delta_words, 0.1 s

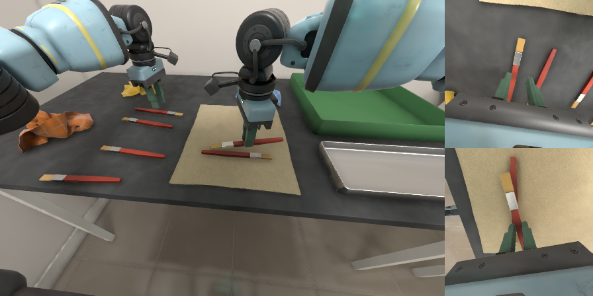R 65 255 280, 1 100 0, -13 0 99, 15. L -222 257 473, 1 100 0, -22 0 -98, 32. Base. Head 6 46. Camera 311, 0 72 70, 100 0 0

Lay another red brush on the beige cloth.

R left 11 down 3 away 4 cw 5 close 2 L left 9 down 2 away 7 tipaway 0 B500500500
